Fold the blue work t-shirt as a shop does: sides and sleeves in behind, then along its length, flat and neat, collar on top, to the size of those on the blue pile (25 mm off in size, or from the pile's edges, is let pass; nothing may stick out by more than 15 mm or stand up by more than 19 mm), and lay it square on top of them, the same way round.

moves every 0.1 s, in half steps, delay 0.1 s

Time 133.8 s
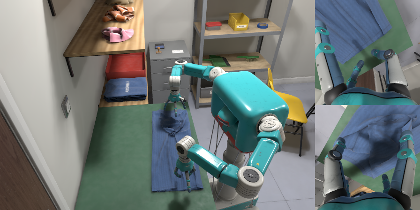C538 R516757568499600500400500495126t500429624i590500614m500570624r410500614e531717637 L520755430500600500599500514028t500520623i596500608m500479623r404500609e576706385

Ri505500496r495500496
B500500503
B501500512
Rt500501500 B502500526
R502498498500498500500 B503501540
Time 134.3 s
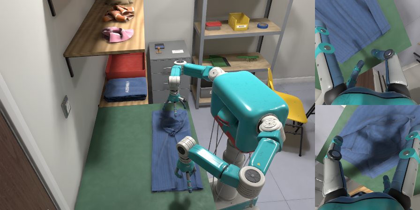C538 R514757566499600500400500493126t500427623i597500608m500573623r403500608e529717636 L521755429500600500599500516028t500520623i596500608m500479623r404500609e577706384

L504498498 B503502551
R498498498 B504503559
R500496498 B505505566
L502496498 B506508569
B506510567
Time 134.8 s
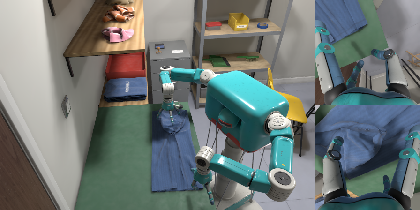C538 R503757544499600500405500469126t500428623i597500608m500573623r403500608e504717617 L541755411500600500592500538028t500520623i596500608m500479623r404500609e603706381

B506513564
B506515561
B506518556
B506520551
L500498500 B506522539
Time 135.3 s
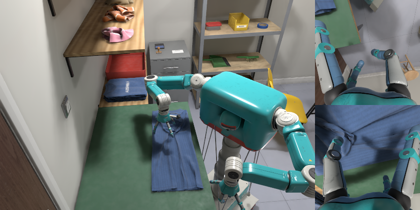C538 R496757516499600500416500446126t500428623i597500608m500573623r403500608e478717586 L567755397500600500580500560028t500520623i596500608m500479623r404500609e636706384

B505523525
R500498502 B503525511
L498496502 B502525503
hold
R502496502
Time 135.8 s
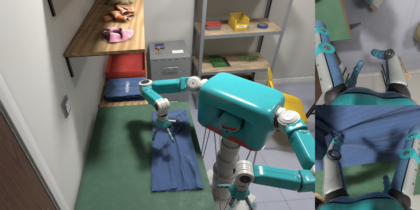C538 R495757507499600500420500440126t500428623i597500608m500573623r403500608e469717572 L574755394500600500575500566028t500520623i596500608m500479623r404500609e646706386

hold
hold
R502498498m500499500 L500498502t500501500 B500500500
R501498486500494500500t500510500m500490500 L494498508500494500500m500499500
R499496470500486500500t500513500m500488500e495496468 L487496516500486500500
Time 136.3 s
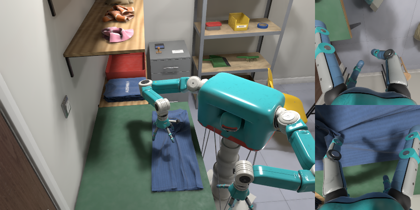C538 R495757506499600500420500440126t500428623i597500608m500572623r403500608e469717572 L574755394500600500575500567028t500521623i596500608m500479623r404500609e646706386

R496496454500480500500t500512500m500489500e494488452 L479496523500480500500
R496496442500474500500t500508500m500489500e494496442 L475498527500474500500
R497498434500470500500t500506500m500489500e496498436 L471498533500470500500
R497498428500468500500t500505500m500489500e499490432 L469498537500466500500
R495496426498466500500t500505500m500489500e503490432 L467500539500466500500
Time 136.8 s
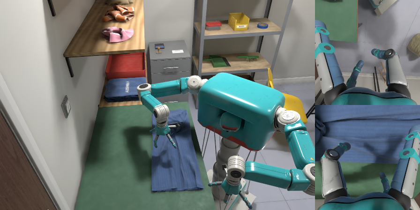C538 R494758491500600501436500423095t500445623i597500608m500553623r403500608e468716558 L567755401500600500557500582030t500521623i596500608m500478623r404500609e639707387

R495496428498466502500t500506500m500489500 L467502539500466500500
R493498430500466502500t500507500m500488500 L466502541500466500500
R493498430500466500500t500508500m500488500 L466502541500466502500
R493498432498466500500t500508500m500488500 L467502539500466502500
R491498434498466500500t500507500m500488500 L469504539500466500500
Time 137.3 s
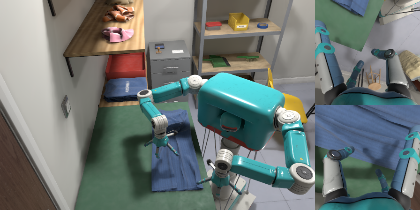C538 R491758470500600501465501406069t500455623i597500608m500537623r403500608e470715540 L557757412500600500527500596030t500521623i596500608m500478623r404500609e627709389

R490500436500466500500t500511500m500487500 L468504541500466500500
R490502436500468502500t500512500m500494500 L468508541500468500500
R488508436498468502500t500512500m500494500 L468512541500472500500
R486514435498468500500t500513500 L468518541500474500500
R488524440498470500500t500503499m500492498r501500501 L468524541500476502500
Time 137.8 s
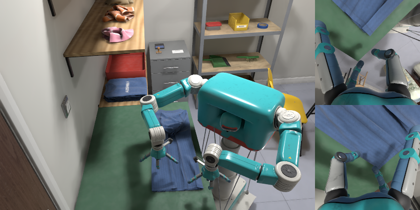C538 R487760452500600500496500400040t500471623i597500608m500524624r403500608e476715524 L548760423500600500498500600030t500521623i596500608m500478623r404500609e616711394

R488532440498472502500t500511496i498500502m500481492r504500503 L468530541500478502500
R490534446500472502500t500503499i499500500m500496499r501500500 L473532539500480500500
R492536452500474502500t500511497i498500502m500490496r503500502 L475532535500482500500
R493528462498480500500t500499502i501500499m500510504r497500498 L479526527500484500500
R495520474498486500500i503500497r499500499 L485518521500488500500
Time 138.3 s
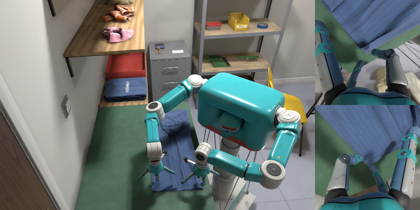C538 R484770436500600501521500402016t500482621i594500611m500512620r406500610e485716509 L540769433500600500478500598030t500521623i596500608m500478623r404500609e606717400

R496510488i503500498r498500499 L494508512
R500500498500498502500
R502496500
hold
R500498502 L502498502
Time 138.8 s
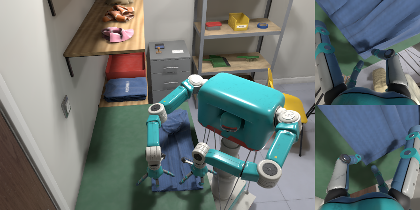C538 R483772434500600500526500403029t500479623i596500609m500522623r404500608e488717505 L539771435500600500474500597030t500521623i596500608m500478623r404500609e604718402

R500508502 L502506504
R500518502 L502516504
R500522502 L502520504
R500520502 L502518504
R500520502 L502518504
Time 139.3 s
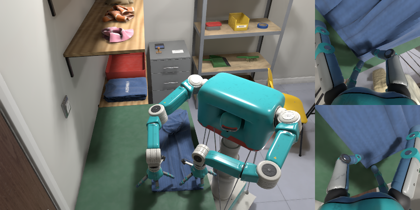C538 R483776434500600500526500403030t500479623i596500608m500522623r404500609e489719505 L539775435500600500474500597030t500521623i596500608m500478623r404500609e604720403

R500520502 L502518504
R500512500
L500500502
hold
R502496502
Lt500501500
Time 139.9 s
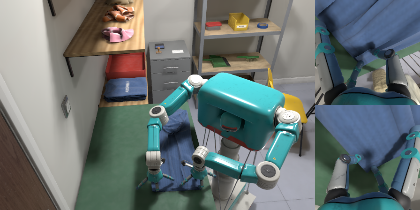C538 R483780434500600500526500403030t500479623i596500608m500522623r404500609e490721505 L539778436500600500474500597030t500521623i596500608m500478623r404500609e604722403

hold
L502500502
R500500502 L502502502
L502504502
R502500502 L500506500
R502500500 L502506500
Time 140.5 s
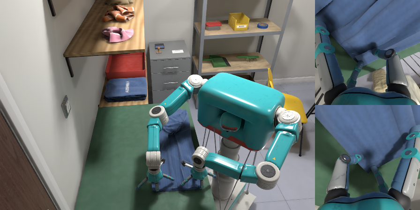C538 R482780434500600500526500403030t500479623i596500608m500522623r404500609e490721505 L539779436500600500474500597030t500522623i596500608m500478623r404500609e604722403

R502500500 L502506502
L502506500
R500500502
R500502502
hold
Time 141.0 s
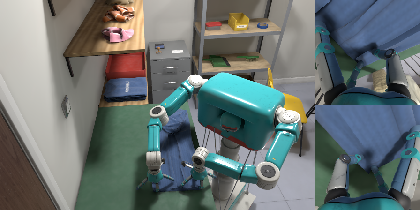C538 R483781434500600500526500403030t500479623i596500608m500522623r404500609e490722505 L539780436500600500474500597030t500522623i596500608m500478623r404500609e604723404

hold
R500500500
Lm500501501
R502500500
hold
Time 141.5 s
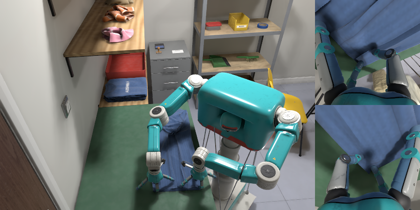C538 R483781434500600500526500403029t500479623i596500608m500521623r404500609e490722505 L539780436500600500474500597030t500522623i596500608m500478623r404500609e604723404

Lt500500501
hold
Rt500505500m500495500 Lt500495500m500505500
R500502502 Lt500494500
Rt500505500 Lt500496500m500506500
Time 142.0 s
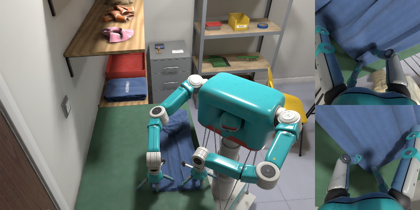C538 R483781434500600500526500403026t500480623i596500608m500520623r404500609e490722505 L539780436500600500474500597028t500521624i596500608m500479624r404500609e604723404

Rt500506500m500495500 Lt500500499m500506499
Rm500495500 L502504498m500506499
R502502500t500506500m500495500 Lm500506500
Rt500506499m500494499 L502504500m500505500
Rt500502499m500494500 L502504500m500505500
